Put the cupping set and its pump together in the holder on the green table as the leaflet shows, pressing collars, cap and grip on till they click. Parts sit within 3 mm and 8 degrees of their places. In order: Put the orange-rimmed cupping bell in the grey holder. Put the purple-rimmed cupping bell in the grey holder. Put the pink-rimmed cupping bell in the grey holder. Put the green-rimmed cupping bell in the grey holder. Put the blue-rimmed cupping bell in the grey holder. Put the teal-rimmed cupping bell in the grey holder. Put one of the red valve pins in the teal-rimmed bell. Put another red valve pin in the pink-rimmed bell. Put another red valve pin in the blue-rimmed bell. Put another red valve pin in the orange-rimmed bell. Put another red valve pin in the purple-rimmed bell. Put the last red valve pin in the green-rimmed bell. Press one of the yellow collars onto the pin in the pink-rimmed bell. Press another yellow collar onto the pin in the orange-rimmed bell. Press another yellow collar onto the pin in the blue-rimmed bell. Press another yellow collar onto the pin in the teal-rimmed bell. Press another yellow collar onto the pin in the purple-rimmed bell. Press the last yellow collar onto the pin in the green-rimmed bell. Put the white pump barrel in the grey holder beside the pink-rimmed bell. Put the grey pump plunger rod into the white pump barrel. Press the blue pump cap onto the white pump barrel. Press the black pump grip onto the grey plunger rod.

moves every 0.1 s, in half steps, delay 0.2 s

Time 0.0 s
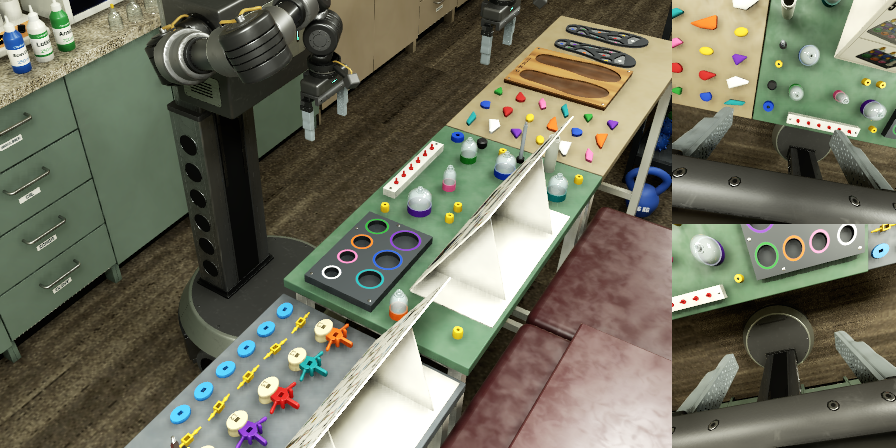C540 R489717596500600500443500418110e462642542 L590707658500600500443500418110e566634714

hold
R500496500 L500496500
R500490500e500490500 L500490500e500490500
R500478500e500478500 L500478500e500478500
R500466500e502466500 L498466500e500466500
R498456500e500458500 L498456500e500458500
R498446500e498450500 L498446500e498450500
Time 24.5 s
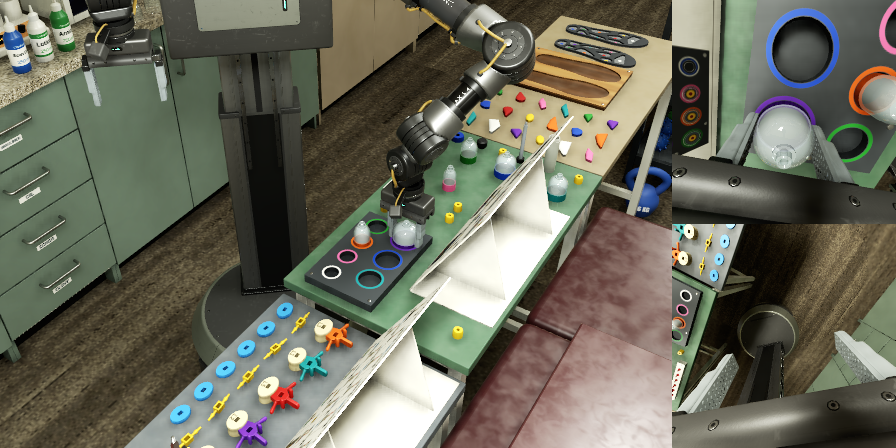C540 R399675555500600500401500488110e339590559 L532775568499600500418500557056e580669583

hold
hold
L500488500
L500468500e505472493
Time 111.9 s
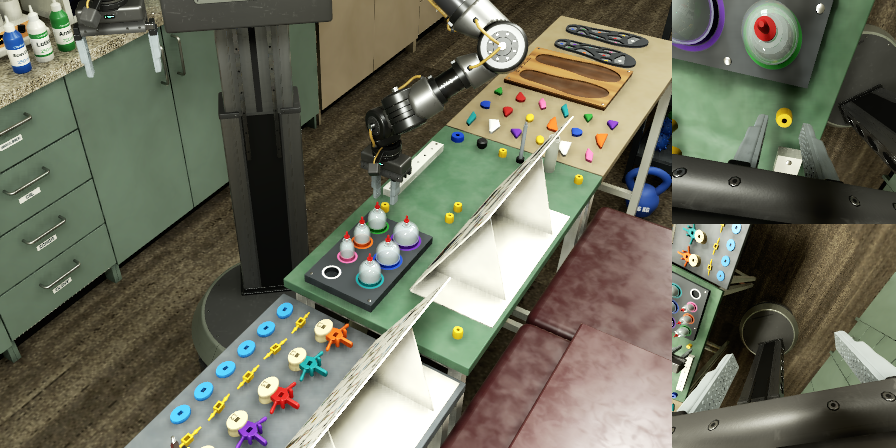C540 R399660555500600500401500488110e339575559 L522772602500600500418500557036e579673596

L500534500
L500524500
L498514498
hold
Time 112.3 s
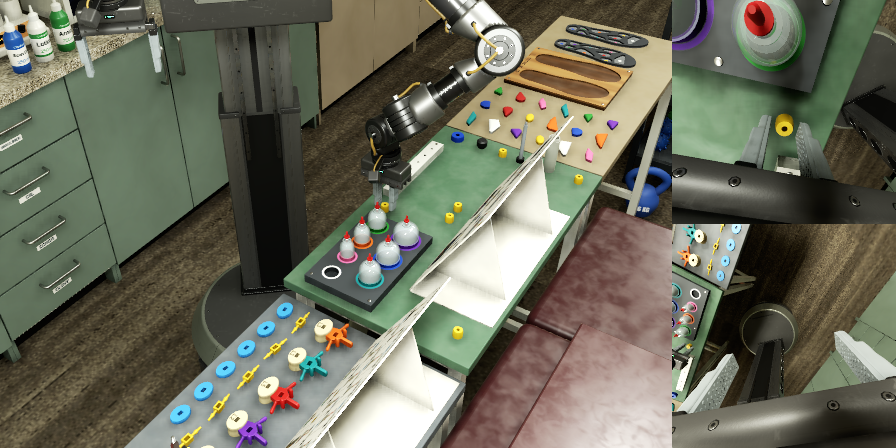C540 R399660555500600500401500488110e339575559 L522778602500600500418500557029e578676598

hold
hold
L500500502500500500480
hold
hold
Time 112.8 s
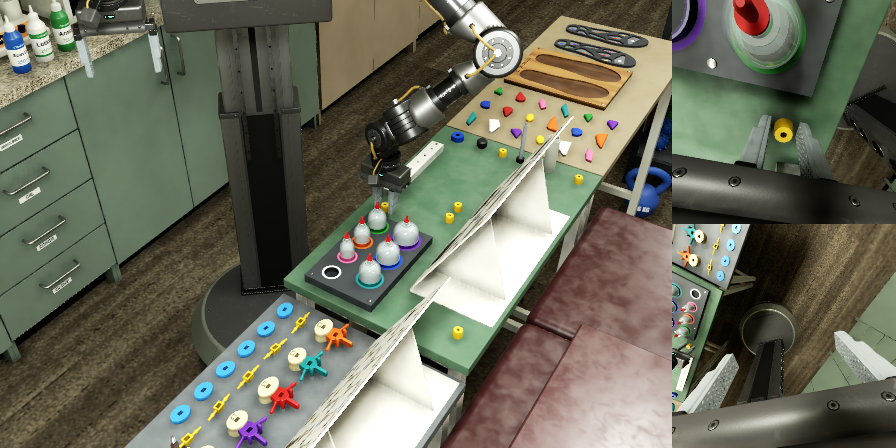C540 R399660555500600500401500488110e339575559 L522780601500600500418500557029e578677599

hold
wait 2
L500486498
L498462498
L486434488e499472466
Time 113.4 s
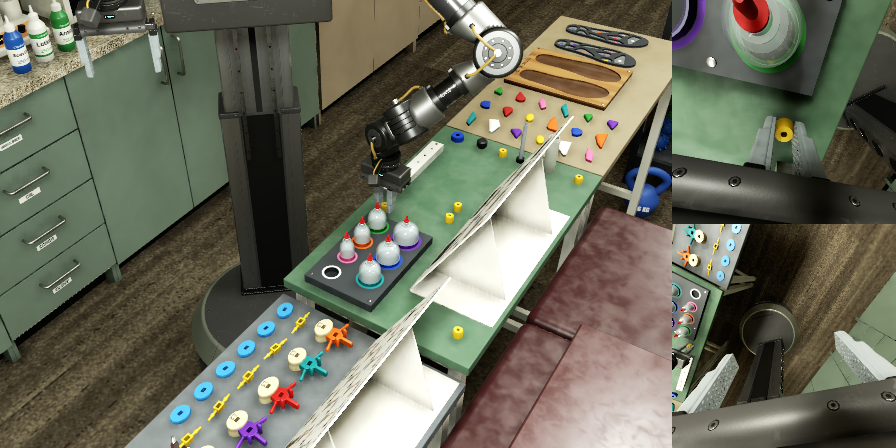C540 R399660555500600500401500488110e339575559 L522780602500600500418500557019e578677599

L466418475e476470435
L444420456e445472407
L429436436e421478397
L428452418e417476400
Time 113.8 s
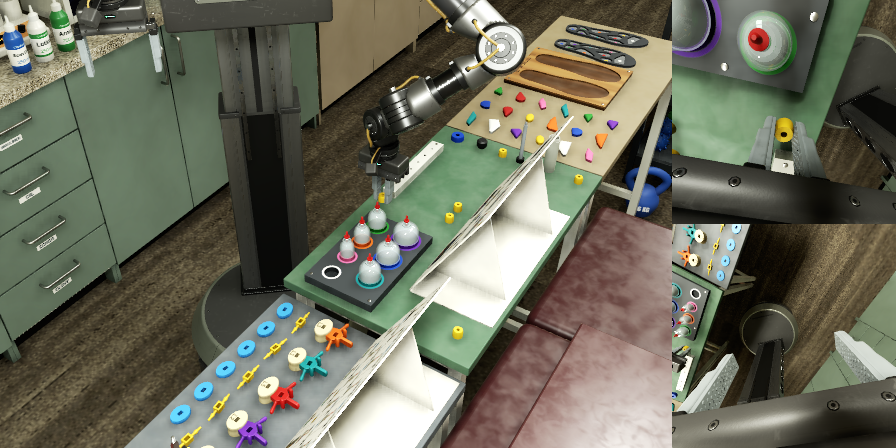C540 R400660555500600500401500488110e339575559 L519770600499600499418500557019e577673594

L438460402
L451460394
L464460390
L472462389
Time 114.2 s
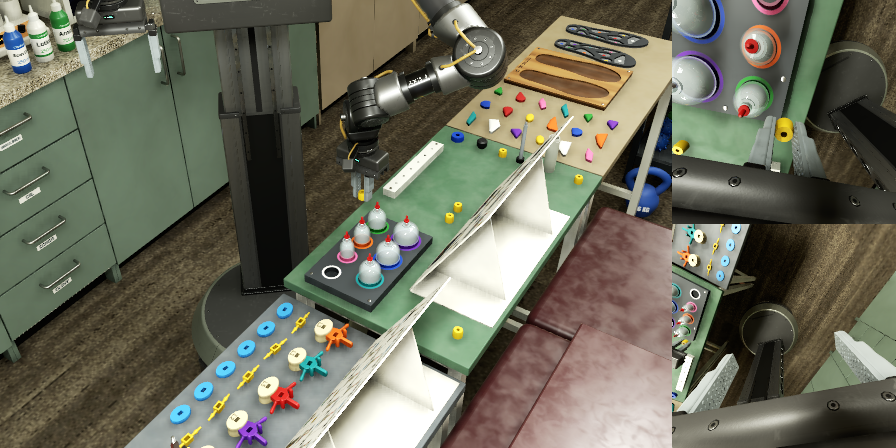C540 R399661555500600500401500488110e339575559 L507759586500600500418500557019e564668576

L476464388
L480476402
L486496425e476480477
L493510457
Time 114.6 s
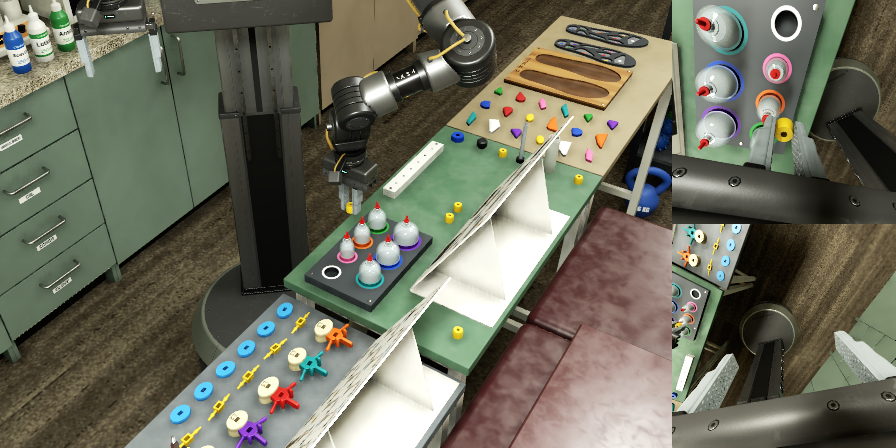C540 R399660555500600500401500488110e339575559 L501752566500600500418500557019e557660567

L499510480
hold
hold
hold
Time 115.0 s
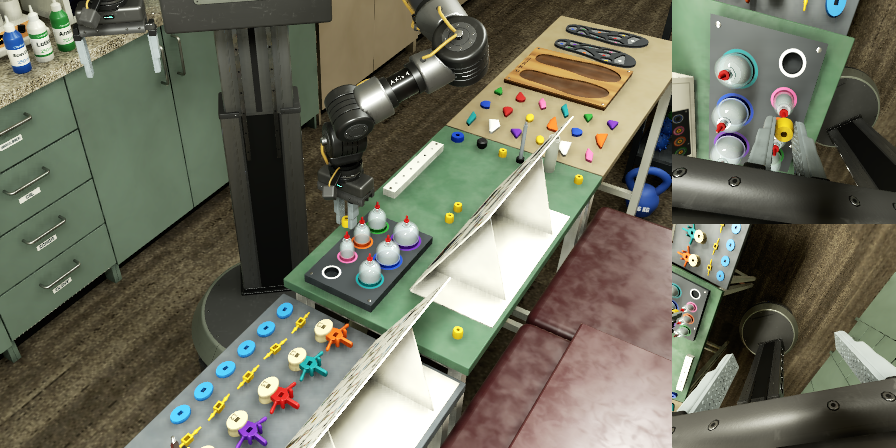C540 R399661555500600500401500488110e339575559 L499752555500600500418500557019e553658564

L498516500
L498530500
L500538502
L500532502
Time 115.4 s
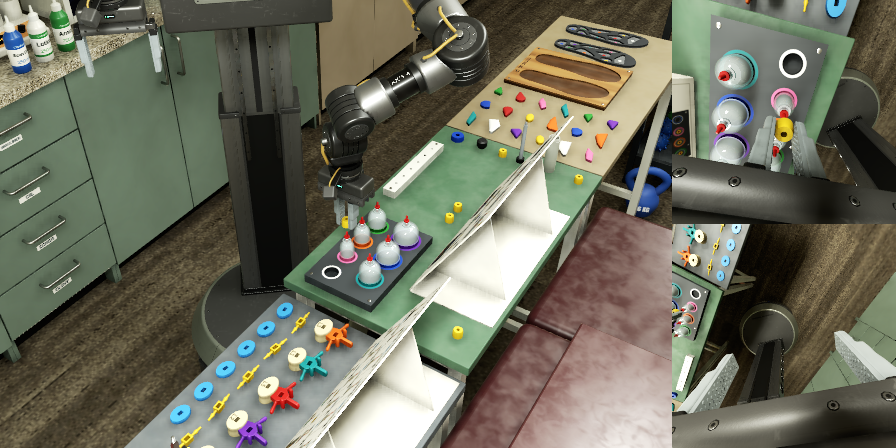C540 R399660555500600500401500488110e339575559 L499753555500600500418500557019e553658564

L500530500
L500530500
L500528500
L500520500
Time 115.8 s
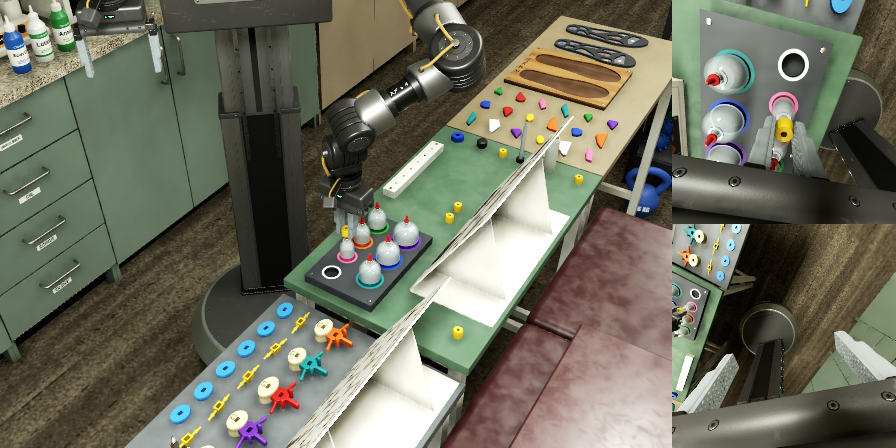C540 R399660555500600500401500488110e339575559 L499759555500600500418500557019e552662565

L500512502
L500506502
L500498500
L500488500
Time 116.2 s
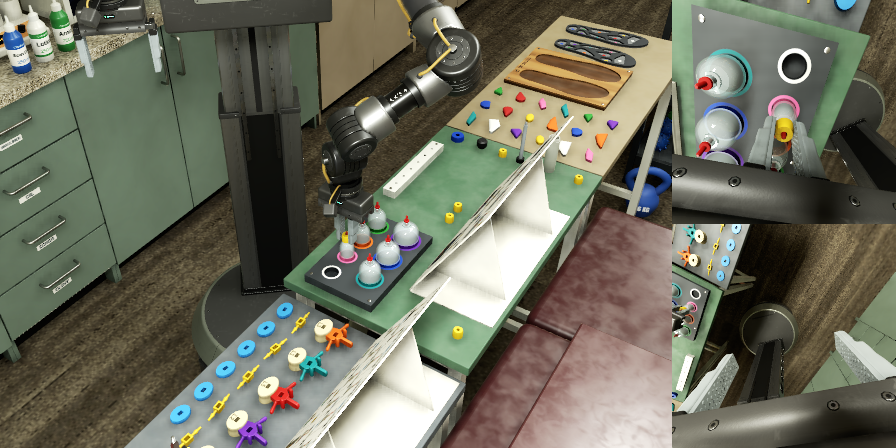C540 R399660555500600500401500488110e339575559 L499763555500600500418500557019e551665566

hold
hold
hold
hold
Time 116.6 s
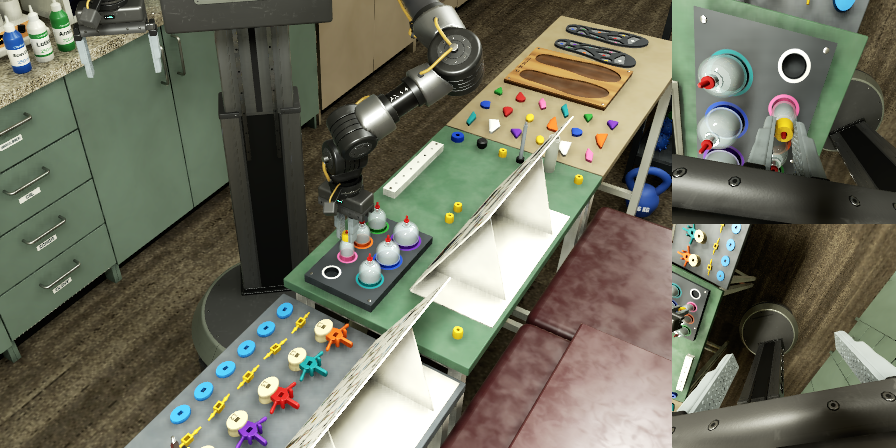C540 R399661555500600500401500488110e339575559 L499762555500600500418500557019e552664566

L500498500
L500498500
hold
L500498500
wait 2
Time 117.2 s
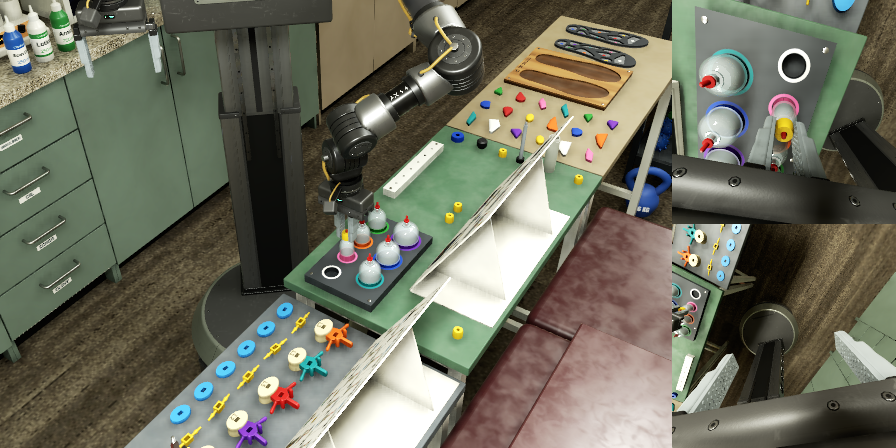C540 R399660555500600500401500488110e339575559 L499761555500600500418500557019e552664566

hold
L500504500
L500508500
L500508502
L500506502500500500515
L500504500500500500513
L500502500
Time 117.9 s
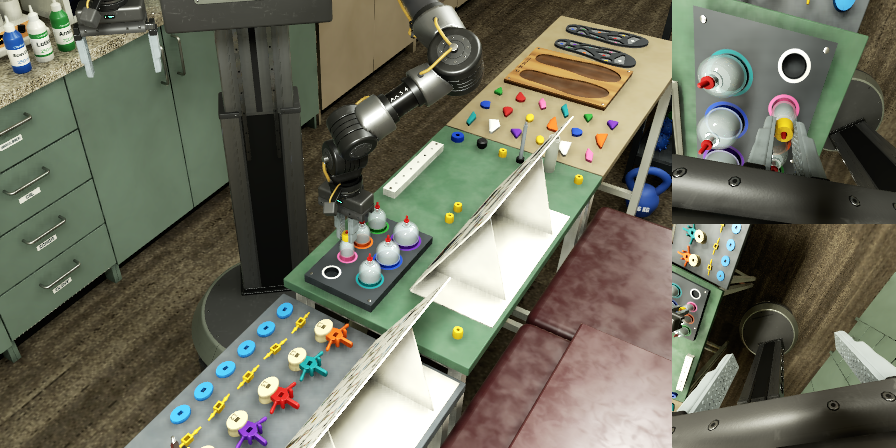C540 R399660555500600500401500488110e339575559 L499762555500600500418500557019e551664566

hold
L500496500
L500476500
L505454503500500500504
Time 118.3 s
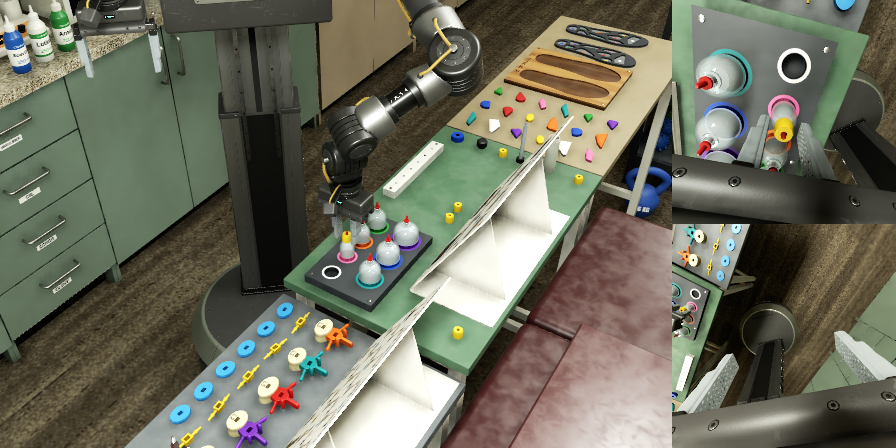C540 R399660555500600500401500488110e339575559 L499763555500600500418500557032e551665566

L525438518e536456500
L552438536e561454515
L582458556e585464539
L598480568e596480560
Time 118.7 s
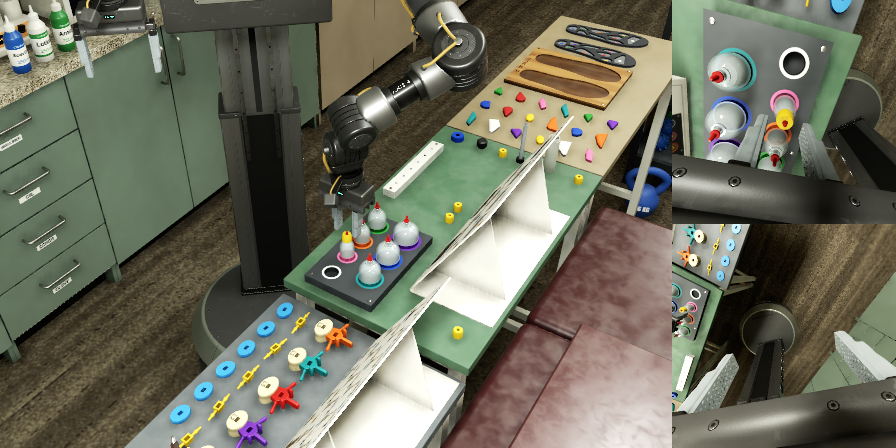C540 R399660555500600500401500488110e339575559 L500756556500600500418500557036e554660566

L607494572e603486577
L607500574e601488587
L607500574e598482596
L605502575
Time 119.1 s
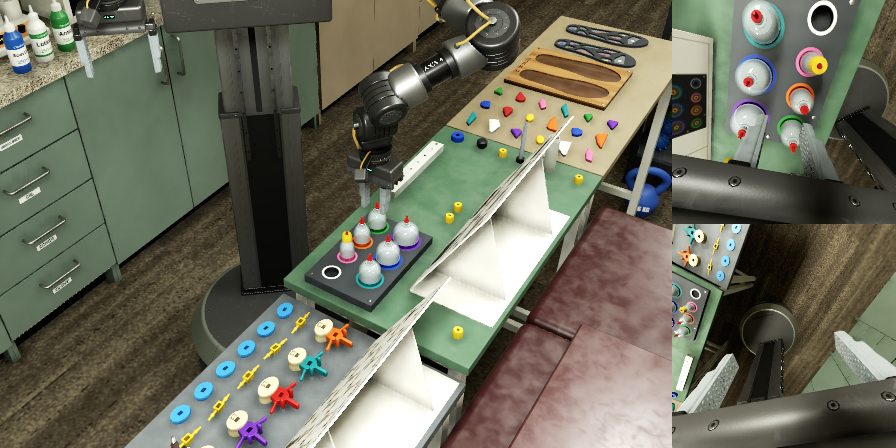C540 R399661555500600500401500488110e339575559 L517750567500600500418500557036e571655575

L602502571
L600506571
L598512570
L595522566
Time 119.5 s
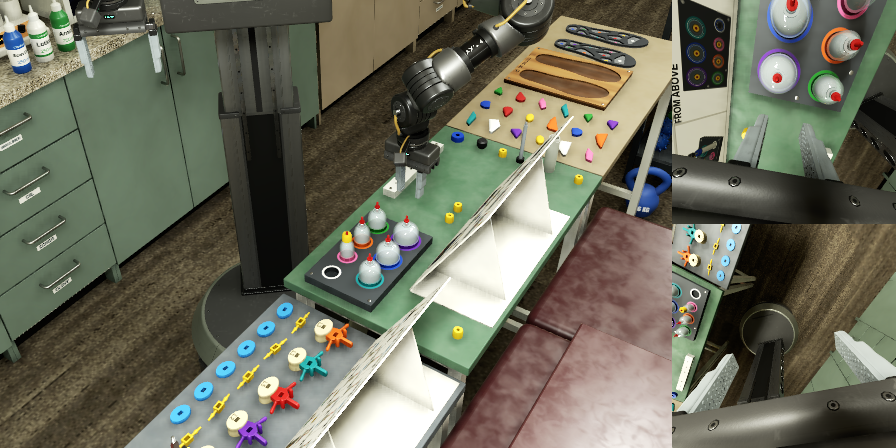C540 R399660555500600500401500488110e339575559 L536750581500600500418500557036e589652594

L589534561
L582546556
L566560544e515500554
L550570535e502514528
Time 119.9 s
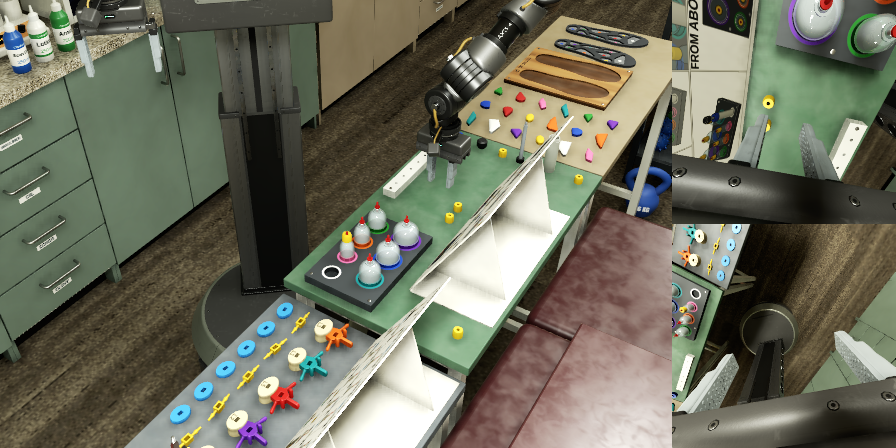C540 R399660555500600500401500488110e339575559 L556755594500600500418500557036e601648619

L532572521e493526505
L516564510e489532494
L505542503
hold
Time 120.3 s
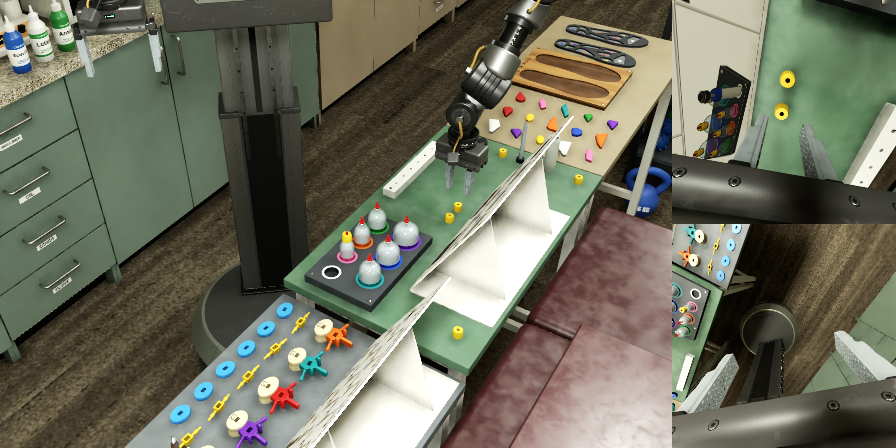C540 R399660555500600500401500488110e339575559 L565766600500600500418500557036e601650623

hold
hold
hold
L500514498500500500493
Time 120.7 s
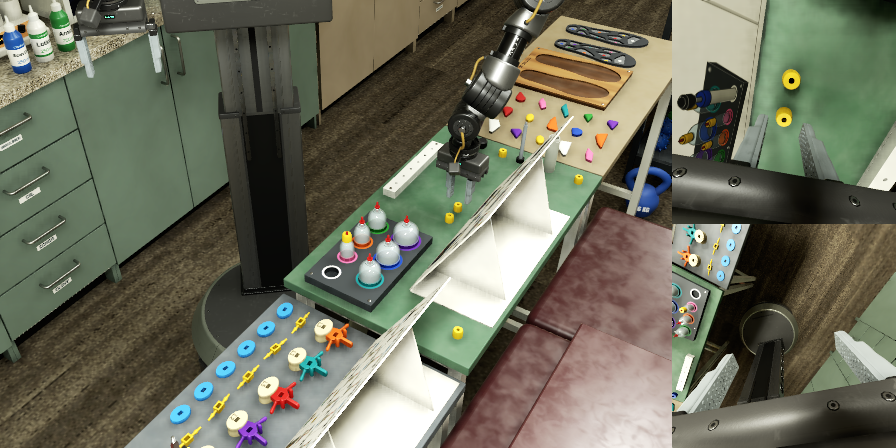C540 R399660555500600500401500488110e339575559 L566772600500600500418500557036e600653621

L500530498
L500540498
L500536498
L500526500
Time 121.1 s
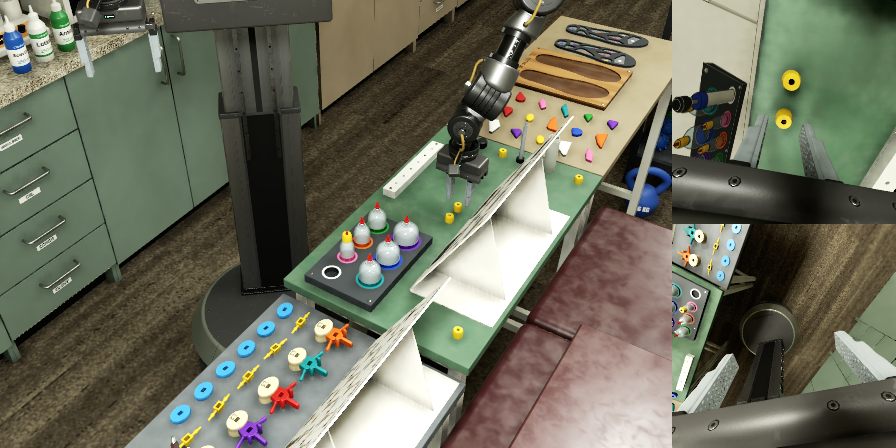C540 R399660555500600500401500488110e339575559 L566774600500600500418500557033e599655621

L498514500
hold
hold
L500500500
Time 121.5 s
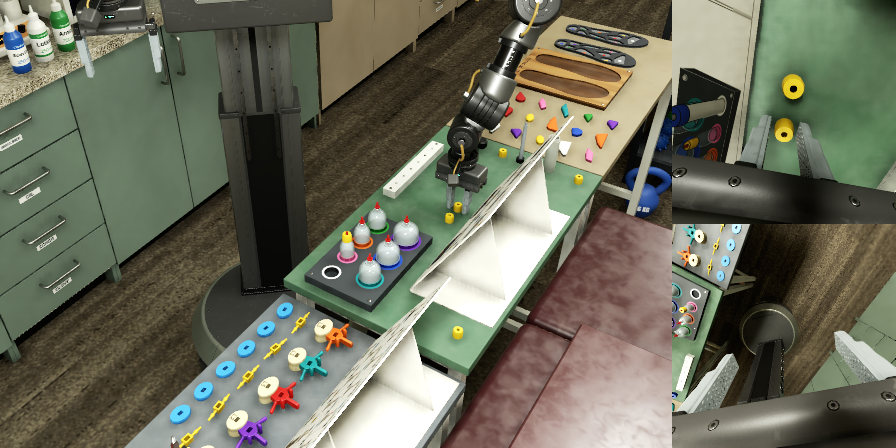C540 R399660555500600500401500488110e339575559 L565780600500600500418500557029e598659619

L500500500500500500480
hold
hold
hold
L498486498
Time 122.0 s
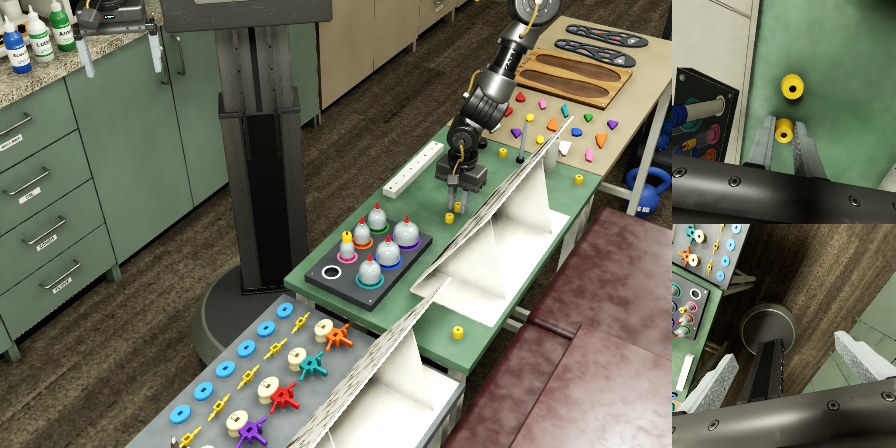C540 R399660555500600500401500488110e339575559 L565780600500600500418500557020e597659619

L493464497
L475444486
L449436472
L424440455e488492447
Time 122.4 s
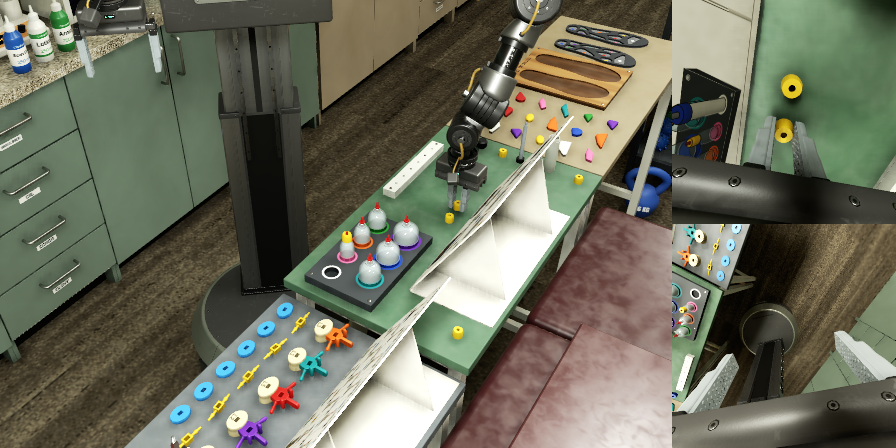C540 R399660555500600500401500488110e339575559 L565777600500600500418500557020e598657620

L408448446e474504425
L402458443e462514411
L400462441e453518406
L402464443e444516400
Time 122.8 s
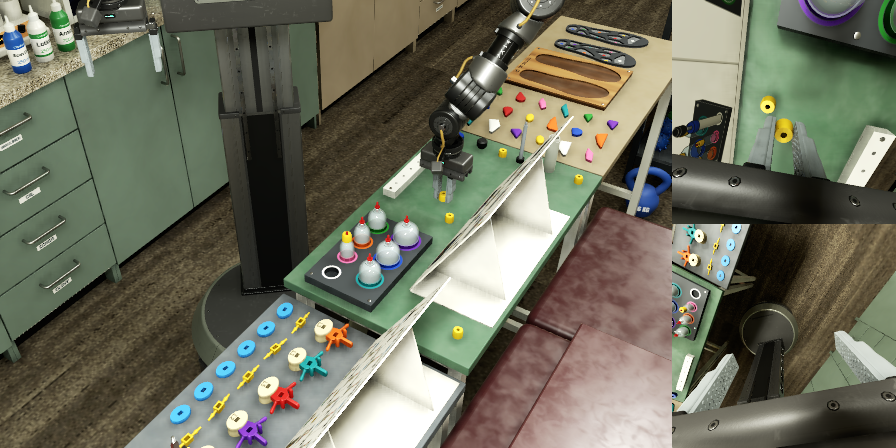C540 R399660555500600500401500488110e339575559 L553766593500600499418500557019e597655613

L402464445e435512397
L400464445e427510398
L400462443e421502399
L400462443e416498404
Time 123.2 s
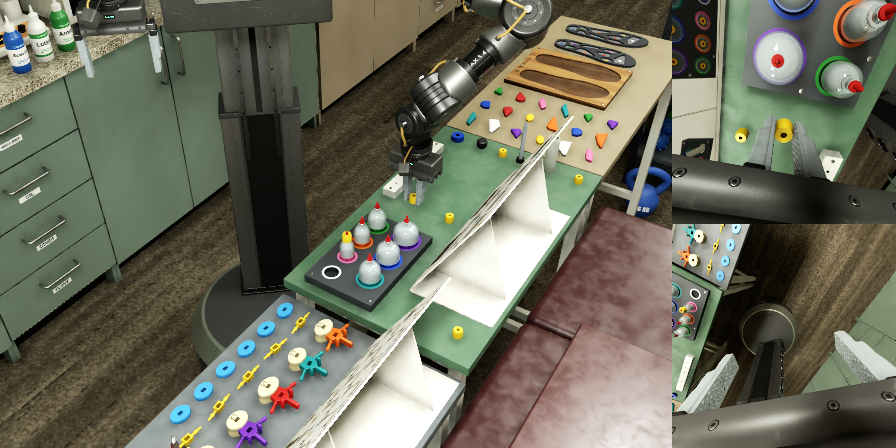C540 R399660555500600500401500488110e339575559 L535759583500600500418500557019e587658595

L404464444e413492410
L416476453
L438496465
L464510479
